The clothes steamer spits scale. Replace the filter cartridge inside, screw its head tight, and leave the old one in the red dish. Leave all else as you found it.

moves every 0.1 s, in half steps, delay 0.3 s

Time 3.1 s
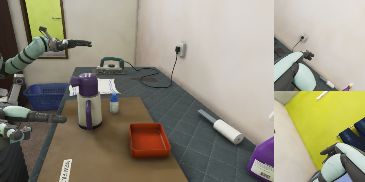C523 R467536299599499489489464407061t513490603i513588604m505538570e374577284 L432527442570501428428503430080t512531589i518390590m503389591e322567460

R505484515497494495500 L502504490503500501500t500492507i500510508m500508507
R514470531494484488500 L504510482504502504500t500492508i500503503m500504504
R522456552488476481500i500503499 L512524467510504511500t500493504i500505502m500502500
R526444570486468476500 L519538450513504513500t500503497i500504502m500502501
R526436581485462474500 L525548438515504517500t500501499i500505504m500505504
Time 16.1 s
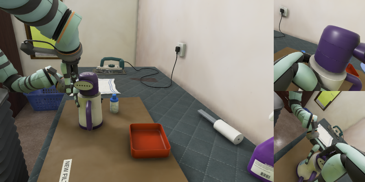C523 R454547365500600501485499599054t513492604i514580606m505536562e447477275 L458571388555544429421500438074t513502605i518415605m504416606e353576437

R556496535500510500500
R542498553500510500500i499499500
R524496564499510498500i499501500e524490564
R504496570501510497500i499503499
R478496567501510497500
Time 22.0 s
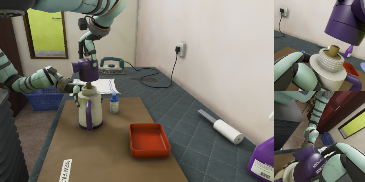C523 R461532383500600500432500573040t511504605i513577606m505538553e457487296 L458571388555544429421500438074t513502605i518415605m504416606e353576437

R536538421498550501500
R530560435500550500500e469510435
R523576448499548498500e473508451
R518586455497546499500 Le500500500
R516588461500544500500
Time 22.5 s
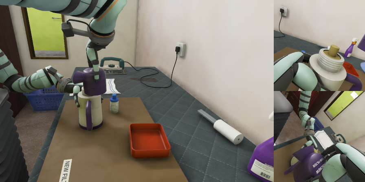C523 R471539361500600500469500595040t512504605i513577606m505538553e449488273 L458571388555544429421500438074t512502605i518415605m504416606e353576437

R516588465500544500500
R515580468500542500500
R509570473499532498500e498512496
R504556482499522498500e504512504 Le499500498
R502546490500512500500e508514507 Lt498463498m500521500
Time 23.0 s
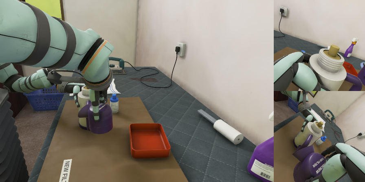C523 R477563350499600500512500599040t512504605i513577606m505538553e444494266 L458571388555544429421500438074t512502605i518415605m504416606e353576437

R501538497500506500500e509520509 Le503506501
R503526501
R498520501t502520499i501480500
R496510500t500507500i500493500
Rt500499500i500501500
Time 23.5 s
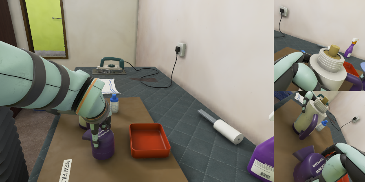C523 R478577346499600500527500596040t512504605i513577606m505538553e445497266 L458571388555544429421500438074t513502605i519415605m504416606e353577437

Ri500501500
Rt500498500i500501500
Rt500498500i500501500
Rt501493500i501505500m500500501
Rt501489499i501508499m500499505
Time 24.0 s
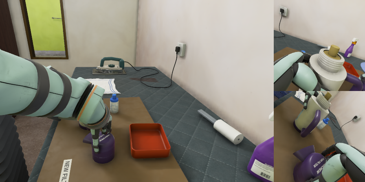C523 R478580346500600500527500596044t511502605i512579606m505538553e446498267 L458571388555544429421500438074t512502605i518415605m504416606e353576437

Rt501491499m500500505
Ri500503499m500500505
R498494501m500500505
R498486501
R496472502
R496452504501504502500m500500501
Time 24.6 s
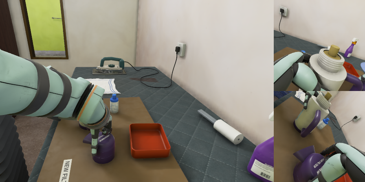C523 R478580346500600500527500596059t512491604i513587605m505537559e446498267 L458571388555544429421500438074t512502605i518415605m504416606e353576437

R493436513504510504500t501502501i500497501m500500501
R486438530512524510500t501508501i500492501
R478446545520538517500t500512501i500488501
R472454555524546521500i500490499
R468458561527550522500t500509500i500492499
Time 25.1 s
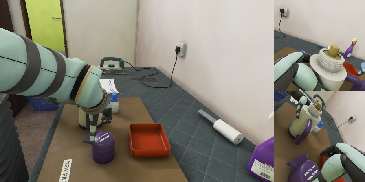C523 R477568349496600505536497593055t513492604i513583606m505537562e444493265 L458571388555544429421500438074t512502605i518415605m504416606e353576437

R466458562527552522500i500491500 Lt499463498m499521499
R466458562528552524500t500503498i500488500
R468456561528554524500t500507499i500495500
R468458561530554523500t500510500i500495500
R468458561530554523500t500507500i500499500
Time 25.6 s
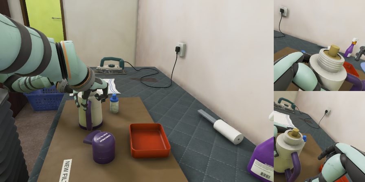C523 R469556366485593533575489565033t513506605i513566606m505537562e445495267 L458571388555544429421500438074t512502605i518415605m504416606e353576437

R467460559527552522500t500504500i500491499m500500499
R471468553523544520500t499500500i500498500m500499500
R476478541519536515500t500502500m500500501e524524553
R484496526512524510500t500511498i501492498m500500499e516518537
R492510511506510504500t500502500i500501500m500501500
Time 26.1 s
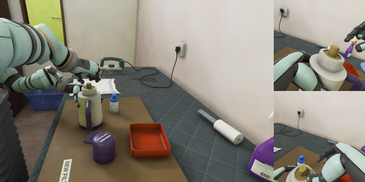C523 R461545383490579561598496521021t513514605i513558605m505536562e452505278 L458571388555544429421500438074t513502605i518415605m504416606e353576437

R497510504503504501500t500501500
Rm500500501
hold
hold
R497504499t500502500i500498500
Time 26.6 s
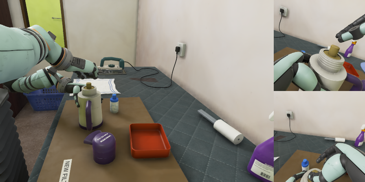C523 R459546387494574567600500509018t513518604i513560605m505537562e454509283 L458571388555544429421500438074t513502605i518415605m504416606e353576437

R497514499t500507499i500493499m500500498
R496520500t500503500i500498500m500500499
R497524499t500507499i500494499m500500499
R497520499t500502500i500497500m500500501
R497514499t500503500
R498508501t500497501i500497501
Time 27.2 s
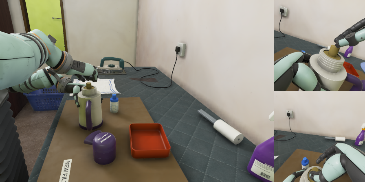C523 R459549386494574567600500509012t513522604i513556605m505537561e454511283 L458571388555544429421500438074t513502605i518415605m504416606e353576437

R498502501
Rt500499500i500499500
Rt500510498i501492497m500500499
Rt502519494i503483493m500500497
Rt502523491i504478490
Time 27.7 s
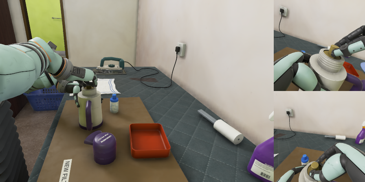C523 R459553386494574567600500509010t513522605i513552606m505537562e454514283 L458571388555544429421500438074t513502605i518415605m504416606e353576437

Rm500500497
Rt502521492m500500497
R498494501i504478490
R498484501t503521492m500500497
R498470501
R500450500
